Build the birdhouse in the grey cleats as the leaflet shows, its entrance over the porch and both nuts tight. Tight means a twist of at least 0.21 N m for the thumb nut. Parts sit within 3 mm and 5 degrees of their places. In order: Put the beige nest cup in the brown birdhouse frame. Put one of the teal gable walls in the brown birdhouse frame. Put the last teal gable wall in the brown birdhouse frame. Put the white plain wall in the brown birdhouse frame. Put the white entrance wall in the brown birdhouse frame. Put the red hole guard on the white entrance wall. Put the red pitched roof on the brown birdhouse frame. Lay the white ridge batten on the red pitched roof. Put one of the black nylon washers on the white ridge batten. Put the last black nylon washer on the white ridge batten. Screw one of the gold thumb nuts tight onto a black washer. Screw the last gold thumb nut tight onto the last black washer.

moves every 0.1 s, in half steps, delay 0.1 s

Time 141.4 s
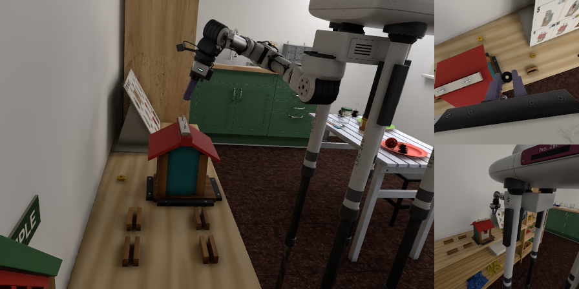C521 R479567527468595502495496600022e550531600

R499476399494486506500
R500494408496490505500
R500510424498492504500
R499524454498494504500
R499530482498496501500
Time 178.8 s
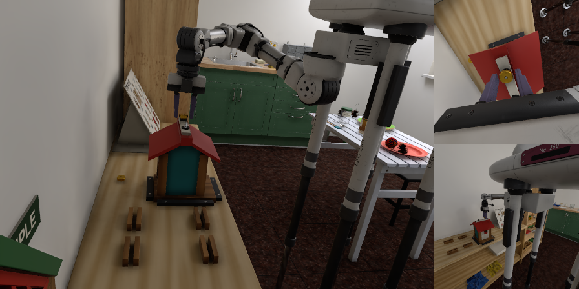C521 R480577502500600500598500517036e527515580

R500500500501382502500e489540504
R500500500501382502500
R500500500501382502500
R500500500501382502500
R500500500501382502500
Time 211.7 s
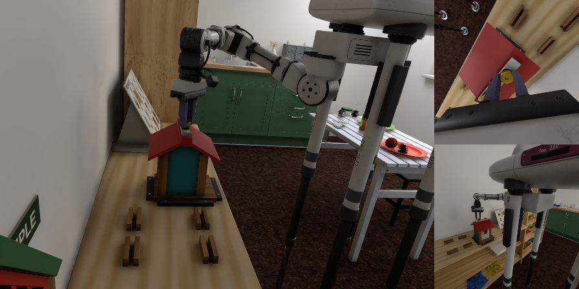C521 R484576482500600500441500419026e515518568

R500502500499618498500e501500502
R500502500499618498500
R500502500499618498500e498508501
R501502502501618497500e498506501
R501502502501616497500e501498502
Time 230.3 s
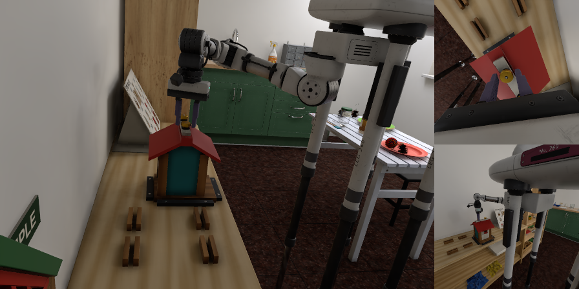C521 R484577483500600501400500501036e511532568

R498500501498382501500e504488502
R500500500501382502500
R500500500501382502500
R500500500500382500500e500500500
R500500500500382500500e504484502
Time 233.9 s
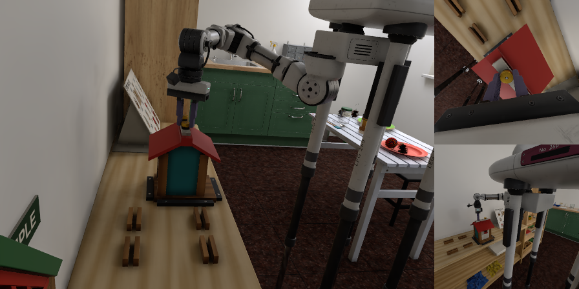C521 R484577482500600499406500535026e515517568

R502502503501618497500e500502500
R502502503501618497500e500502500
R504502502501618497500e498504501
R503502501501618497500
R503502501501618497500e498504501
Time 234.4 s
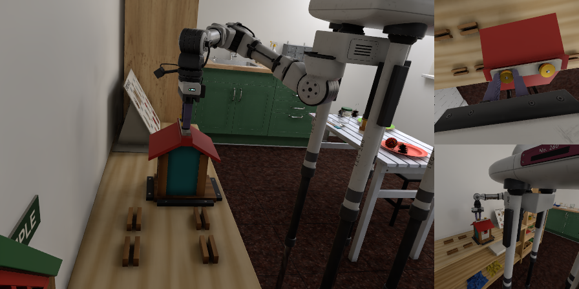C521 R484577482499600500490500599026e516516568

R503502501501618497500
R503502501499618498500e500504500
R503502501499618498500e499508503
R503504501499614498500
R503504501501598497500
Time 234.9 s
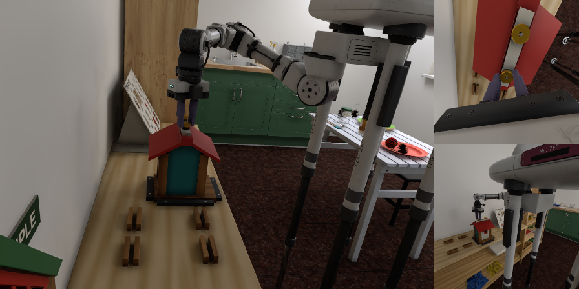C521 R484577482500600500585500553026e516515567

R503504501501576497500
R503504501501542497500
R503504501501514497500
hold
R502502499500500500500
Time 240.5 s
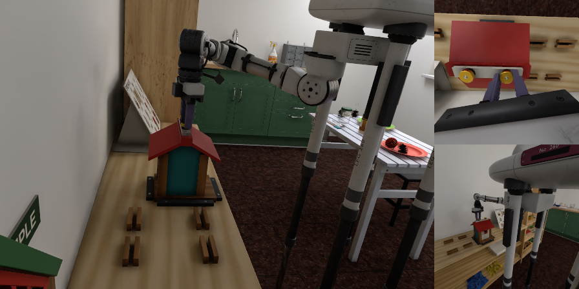C521 R484577482500600500520500402026e512530568

R501500502499618498500
R501500502499618498500
R501500502499618498500
R501500502499618498500
R501500502501618497500
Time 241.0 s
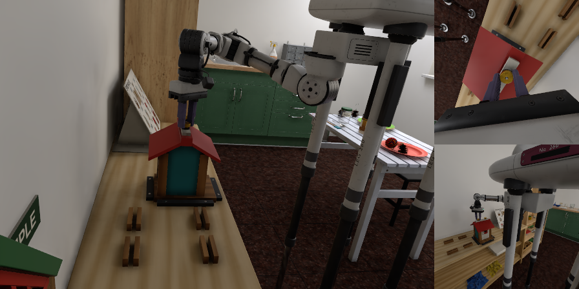C521 R484577482500600500429500430026e514524568

R501502502501618497500
R501502502501618497500
R501502502501618497500e506478494
R501502502501618497500e502494499
R501502502501618497500e500498500
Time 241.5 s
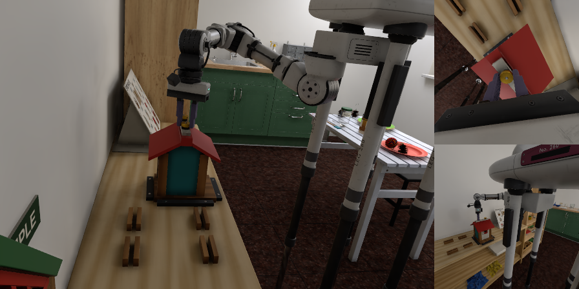C521 R484577482500600500406500533026e516516568

R501502502501618497500e498506501
R503502501501618497500
R503502501501618497500e497506499
R501502502499618498500e498506501
R500502500499618498500e501500502
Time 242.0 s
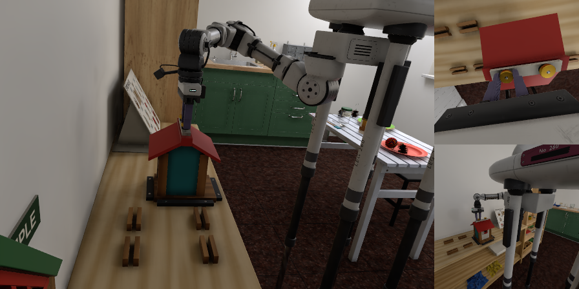C521 R484577482500600500499500600026e516516567

R501502502499616498500e500504500
R499502503502600499500
R499502503502578499500
R501502502500546500500
R501500502
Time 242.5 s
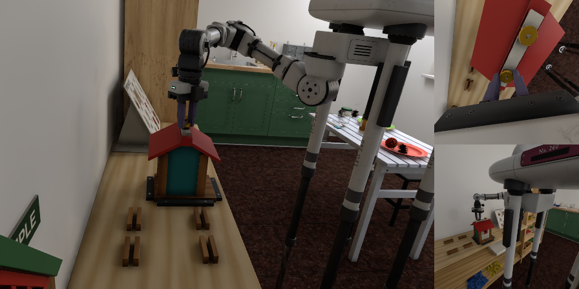C521 R484578482500600500576500565027e517513567

hold
R501500502502502499500
hold
hold
R501500502499530498500e491528505
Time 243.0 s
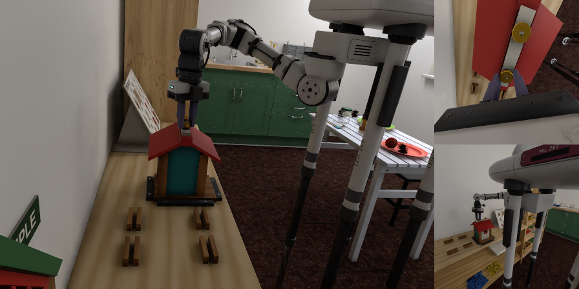C521 R484578482500600500578500563027e517513567

R501500502499554498500e491528505
R499500503502540499500
hold
R501500502
hold
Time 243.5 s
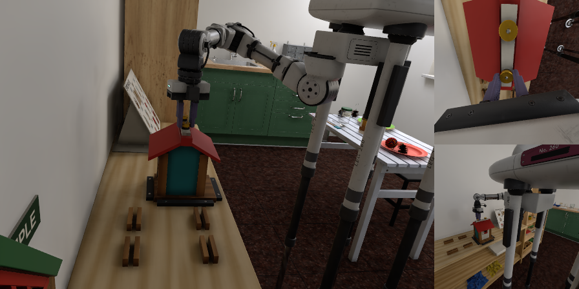C521 R484578482500600500591500541026e516516567

R501500502500502500510
hold
hold
hold
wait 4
R500478500
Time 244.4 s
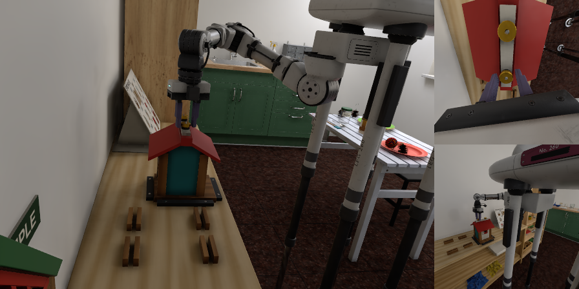C521 R484578483500600500592500540036e516516567

R500454500
R504440502499500503500
R508434502497500506500e510492510
R516428504496500514500e512506521
R524426509494500522500e528490528
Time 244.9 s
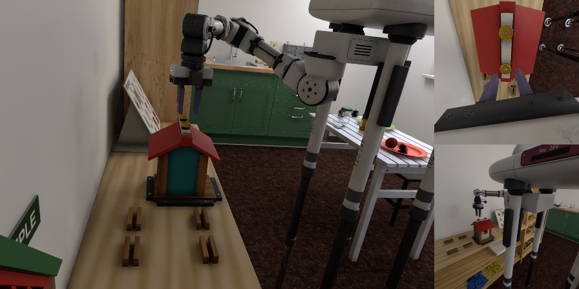C521 R485563483497600498592504540036e519512570

R530430512492500526500e544476537
R532436511490500527500e547476537
R526452508492500523500e538484529
R517468506494500517500
R511482503
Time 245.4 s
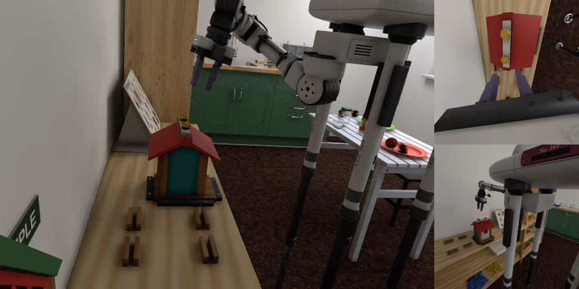C521 R492547485475597492588526539036e528508577

R505490501499500503500
hold
hold
R500500500
hold
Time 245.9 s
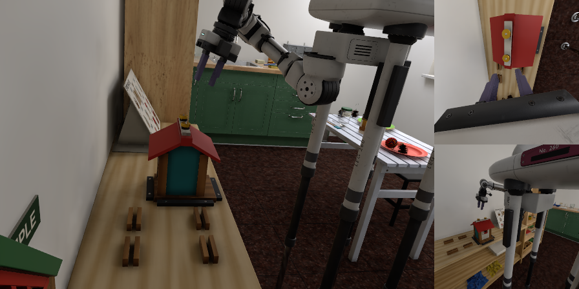C521 R494545486471595490587530539036e530507578

hold
hold
hold
hold
hold
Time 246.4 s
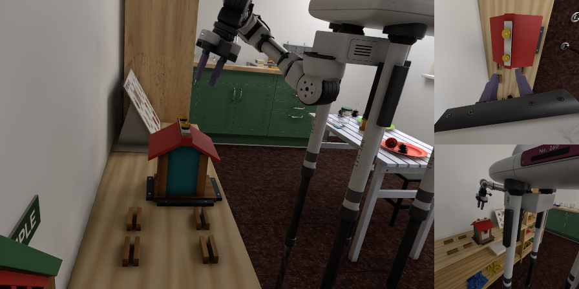C521 R494545486471595490587530539036e530507578

done
